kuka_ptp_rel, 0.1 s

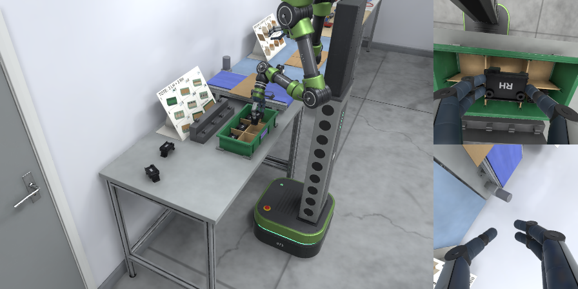R joints 55 1 123 18 -97 -87, 454 -483 1196, 83 30 -47, 22 61 76, 28, tips 0 -23 146, 12 22 146, -12 22 146. L joints -24 -35 133 -39 -111 -76, 223 228 1026, 0 0 -100, -1 100 0, 65, tips 0 41 145, 12 -41 147, -12 -41 147. Torso joints 828. Base. Camera -434 1808 2032, 41 -70 -58, -87 -49 -1

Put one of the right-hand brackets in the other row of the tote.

R: GRIP(28.3)
L: PTP_REL {A1 0.10, A2 -0.01, A3 -0.86, A4 0.19, A5 0.74, A6 0.50}
L: GRIP(49.8)
